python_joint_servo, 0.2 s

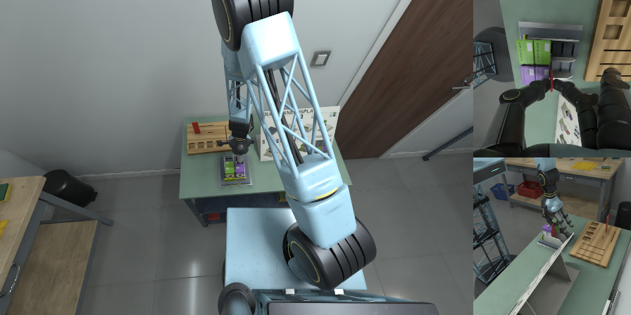R joints -28 47 -7 126 37 8 -18, 526 194 161, 2 1 -100, 100 9 2, 0, tips 0 -12 174, 30 103 173, 0 8 177, -30 95 177. Torso joints 795. Base. Camera 6 203 1069, 49 0 -87, 1 -100 0
arm.servo_j([-0.495, 0.815, -0.114, 2.193, 0.652, 0.140, -0.314])
arm.gripper.move(0.000)
arm.move_thumb(0.000, -0.012, 0.174)
arm.move_index(0.030, 0.103, 0.173)
arm.move_middle(0.000, 0.008, 0.177)
arm.move_ring(-0.030, 0.095, 0.177)
torso.move(0.795)
base.move(0.000, 0.000, 0.000)

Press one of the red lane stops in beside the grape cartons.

arm.servo_j([-0.483, 0.823, -0.102, 2.191, 0.652, 0.132, -0.319])
arm.move_thumb(0.000, 0.014, 0.160)
arm.move_index(0.030, 0.108, 0.169)
arm.move_middle(0.000, -0.032, 0.151)
